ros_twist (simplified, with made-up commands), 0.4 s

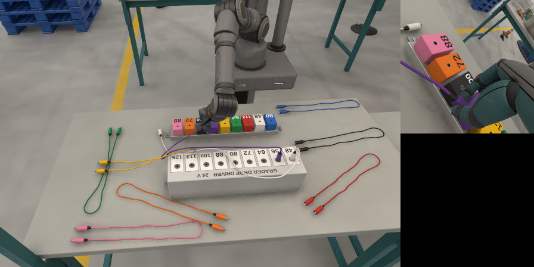R 419 -223 83, -3 1 -100, -95 -31 3, 2, tips 13 30 104, 15 51 105, 5 38 53. Base. Camera 1087 -281 748, -69 4 -72, 7 100 -1

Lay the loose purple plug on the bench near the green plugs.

twist: {linear: {x: -0.049, y: -0.138, z: -0.002}, angular: {x: 0.00, y: 0.00, z: 0.69}}
gripper: {position: 0.000}
thumb: {thumb_x: 0.000, thumb_y: 0.000, thumb_z: 0.000}
index: {index_x: 0.000, index_y: 0.000, index_z: 0.000}
middle: {middle_x: 0.000, middle_y: 0.000, middle_z: 0.000}
cmd_vel: {linear: {x: 0.000, y: 0.000}, angular: {z: 0.000}}
